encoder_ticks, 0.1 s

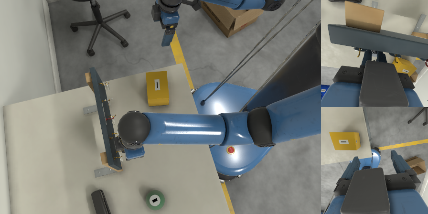R joints 8 -13 129 1 -106 -7, 374 -250 213, 17 0 -98, 0 -100 0, 94. L joints -12 19 87 -2 -97 12, 573 115 192, 16 0 -99, 0 -100 0, 19. Torso joints 786. Base. Camera 511 270 999, -7 -30 -95, -97 26 -1
2134,1900,3512,2063,844,1966,94,1907,2263,3043,2025,942,2182,19,786,0,0,2048

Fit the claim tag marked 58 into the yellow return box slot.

2134,1901,3512,2063,844,1965,94,1907,2264,3048,2025,938,2182,14,786,0,0,2048
